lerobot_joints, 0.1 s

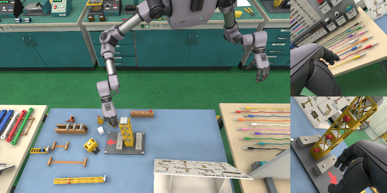R joints -19 60 90 61 -26 -10, 429 -599 849, 15 -9 -98, 98 13 14, 38, tips 15 20 124, 23 73 125, 5 73 125, -11 40 66, -27 37 60. L joints -11 28 138 19 -87 20, 396 329 968, 0 0 -100, -100 0 0, 96, tips 15 12 123, 26 -105 124, 5 -106 125, -16 -106 122, -40 -102 103. Torso joints 494. Base. Camera 1028 -508 1802, -61 12 -79, 24 97 -4
{"right_j1.pos": -19.2, "right_j2.pos": 60.2, "right_j3.pos": 90.1, "right_j4.pos": 61.4, "right_j5.pos": -25.6, "right_j6.pos": -10.3, "right_grip.pos": 39, "right_thumb_x.pos": 15.4, "right_thumb_y.pos": 20.3, "right_thumb_z.pos": 124.2, "right_index_x.pos": 22.8, "right_index_y.pos": 73.1, "right_index_z.pos": 125.1, "right_middle_x.pos": 5.0, "right_middle_y.pos": 73.2, "right_middle_z.pos": 125.5, "right_ring_x.pos": -11.3, "right_ring_y.pos": 39.8, "right_ring_z.pos": 66.1, "right_little_x.pos": -27.0, "right_little_y.pos": 37.3, "right_little_z.pos": 59.5, "left_j1.pos": -10.7, "left_j2.pos": 27.9, "left_j3.pos": 137.7, "left_j4.pos": 18.6, "left_j5.pos": -86.6, "left_j6.pos": 20.2, "left_grip.pos": 100, "left_thumb_x.pos": 15.1, "left_thumb_y.pos": 12.0, "left_thumb_z.pos": 123.1, "left_index_x.pos": 25.9, "left_index_y.pos": -105.5, "left_index_z.pos": 124.4, "left_middle_x.pos": 5.0, "left_middle_y.pos": -106.2, "left_middle_z.pos": 125.3, "left_ring_x.pos": -16.1, "left_ring_y.pos": -106.3, "left_ring_z.pos": 121.7, "left_little_x.pos": -39.7, "left_little_y.pos": -102.1, "left_little_z.pos": 103.2, "t1.pos": 494.2, "forward.pos": 0.0, "left.pos": 0.0, "turn_left.pos": 0.0}

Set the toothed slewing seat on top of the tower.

{"right_j1.pos": -14.3, "right_j2.pos": 61.4, "right_j3.pos": 84.8, "right_j4.pos": 80.4, "right_j5.pos": -34.0, "right_j6.pos": -34.7, "right_grip.pos": 40, "right_thumb_x.pos": 15.4, "right_thumb_y.pos": 20.1, "right_thumb_z.pos": 124.3, "right_index_x.pos": 23.0, "right_index_y.pos": 73.1, "right_index_z.pos": 125.1, "right_middle_x.pos": 5.0, "right_middle_y.pos": 72.9, "right_middle_z.pos": 125.5, "right_ring_x.pos": -11.4, "right_ring_y.pos": 39.8, "right_ring_z.pos": 65.5, "right_little_x.pos": -27.4, "right_little_y.pos": 37.9, "right_little_z.pos": 58.7, "left_j1.pos": -10.7, "left_j2.pos": 27.9, "left_j3.pos": 137.8, "left_j4.pos": 18.7, "left_j5.pos": -86.6, "left_j6.pos": 20.2, "left_grip.pos": 100, "left_thumb_x.pos": 15.0, "left_thumb_y.pos": 12.0, "left_thumb_z.pos": 123.1, "left_index_x.pos": 25.9, "left_index_y.pos": -105.4, "left_index_z.pos": 124.4, "left_middle_x.pos": 5.0, "left_middle_y.pos": -106.2, "left_middle_z.pos": 125.3, "left_ring_x.pos": -16.1, "left_ring_y.pos": -106.3, "left_ring_z.pos": 121.7, "left_little_x.pos": -39.7, "left_little_y.pos": -102.0, "left_little_z.pos": 103.2, "t1.pos": 494.2, "forward.pos": 0.0, "left.pos": -0.1, "turn_left.pos": 0.0}
